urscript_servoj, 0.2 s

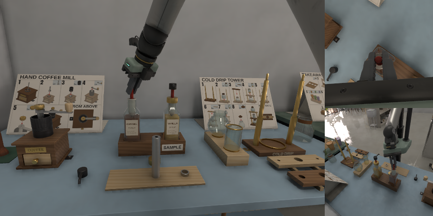R joints -51 25 -35 98 43 37 -47, 592 283 239, 40 35 -85, 65 -76 -1, 11. Torso joints 441. Base. Camera -52 257 337, 96 -13 -25, -13 -99 3
servoj([-0.8902, 0.4331, -0.6157, 1.7099, 0.7421, 0.6423, -0.8233])
rq_move(230)
set_torso([0.441])
set_base([0.000, 0.000, 0.0000])

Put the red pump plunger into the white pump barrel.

servoj([-0.8956, 0.4338, -0.6210, 1.7095, 0.7328, 0.6402, -0.8184])
rq_move(163)
